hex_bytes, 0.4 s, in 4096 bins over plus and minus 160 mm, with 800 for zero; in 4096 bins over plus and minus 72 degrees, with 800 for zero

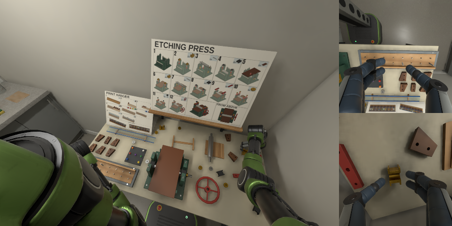R 558 864 372, -8 100 4, -91 -9 41, 43, tips 0 -30 145, 12 30 147, -12 30 146. L -436 695 204, -2 100 -7, -94 0 33, 44, tips 0 31 145, 12 -30 146, -12 -30 146. Base. Camera 1776, 0 77 64, 100 0 0

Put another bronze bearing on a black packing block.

8047EC917800800800A89800800800800800800800800800800800800800800800A69800800800800800800800800800800800800
